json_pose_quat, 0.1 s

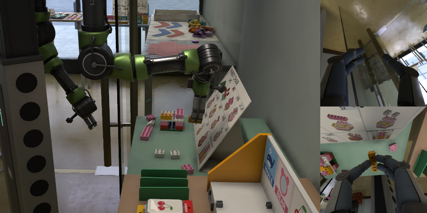R 387 -316 929, -8 6 -99, -59 -81 0, 9, tips 0 -14 144, 12 11 146, -12 13 146. L 242 269 724, 43 46 -78, -19 89 42, 41, tips 0 29 145, 12 -28 147, -12 -28 147. Base. Camera -406 -1196 1436, 54 75 -37, 81 -58 2
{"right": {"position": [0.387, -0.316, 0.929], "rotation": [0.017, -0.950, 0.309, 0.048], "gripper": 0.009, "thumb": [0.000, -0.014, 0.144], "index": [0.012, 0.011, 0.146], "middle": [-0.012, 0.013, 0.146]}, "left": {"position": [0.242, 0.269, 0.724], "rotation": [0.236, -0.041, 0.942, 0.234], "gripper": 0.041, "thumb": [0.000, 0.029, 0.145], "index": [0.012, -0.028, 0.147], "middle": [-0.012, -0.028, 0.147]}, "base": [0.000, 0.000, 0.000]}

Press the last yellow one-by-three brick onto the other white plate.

{"right": {"position": [0.417, -0.235, 0.919], "rotation": [0.007, -0.950, 0.308, 0.047], "gripper": 0.000, "thumb": [0.000, 0.017, 0.127], "index": [0.012, -0.016, 0.131], "middle": [-0.012, -0.012, 0.133]}, "left": {"position": [0.242, 0.270, 0.724], "thumb": [0.000, 0.029, 0.146], "index": [0.012, -0.029, 0.146], "middle": [-0.012, -0.029, 0.146]}}
